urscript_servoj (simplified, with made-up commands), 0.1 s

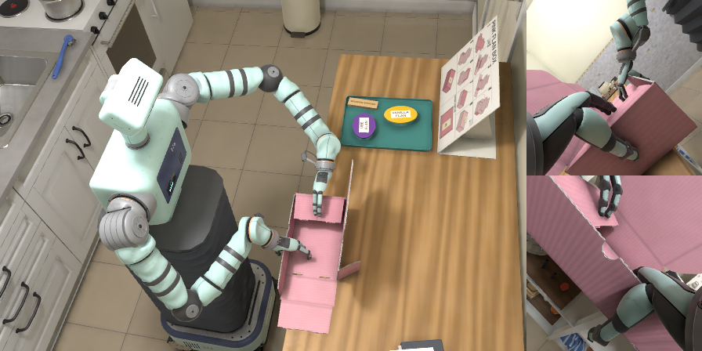R joints 24 22 -51 109 27 -97 87, 409 -55 871, 6 0 -100, 100 8 6, 81, tips 13 -6 103, 18 89 104, 4 90 105. L joints 60 51 -83 77 -33 48 65, 468 106 923, 1 -44 -90, -3 90 -44, 70, tips 13 1 106, 17 -79 106, 3 -84 106. Torso joints 340. Base. Camera 694 -820 2454, -23 54 -81, 97 21 -13
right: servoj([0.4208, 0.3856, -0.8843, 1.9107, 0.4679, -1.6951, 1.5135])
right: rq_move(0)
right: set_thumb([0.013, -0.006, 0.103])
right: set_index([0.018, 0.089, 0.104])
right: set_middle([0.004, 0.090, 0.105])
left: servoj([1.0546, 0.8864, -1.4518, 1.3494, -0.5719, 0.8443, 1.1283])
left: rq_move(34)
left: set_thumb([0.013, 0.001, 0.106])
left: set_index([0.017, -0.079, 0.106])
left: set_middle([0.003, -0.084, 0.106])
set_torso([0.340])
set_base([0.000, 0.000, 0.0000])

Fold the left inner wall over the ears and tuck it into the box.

right: servoj([0.4258, 0.3788, -0.8753, 1.8786, 0.5122, -1.6971, 1.5021])
right: rq_move(39)
right: set_middle([0.003, 0.076, 0.107])
left: servoj([1.1207, 0.8759, -1.5312, 1.3606, -0.6174, 0.7844, 1.2245])
left: rq_move(41)
left: set_thumb([0.013, -0.001, 0.106])
left: set_index([0.017, -0.077, 0.106])
set_base([0.000, 0.000, 0.0001])
